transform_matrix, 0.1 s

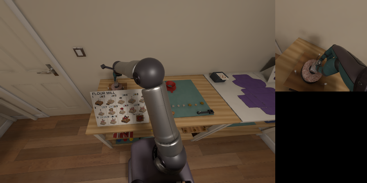R 647 298 214, 1 26 -97, 100 -2 0, 6, tips 16 30 125, 16 57 125, 6 45 63, -10 43 56, -22 42 51. Base. Camera 19 149 758, 65 -5 -76, -8 -100 0
matrix: 0.020 1.000 0.006 0.647 0.966 -0.021 0.259 0.298 0.259 0.001 -0.966 0.214; gripper: 0.006; thumb: 0.016 0.030 0.125; index: 0.016 0.057 0.125; middle: 0.006 0.045 0.063; ring: -0.010 0.043 0.056; little: -0.022 0.042 0.051
base: 0.000 0.000 0.000

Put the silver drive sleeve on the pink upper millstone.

matrix: 0.021 1.000 0.009 0.647 0.965 -0.023 0.260 0.297 0.260 0.003 -0.966 0.208; gripper: 0.000; thumb: 0.018 0.050 0.118; index: 0.018 0.042 0.120; ring: -0.010 0.042 0.056
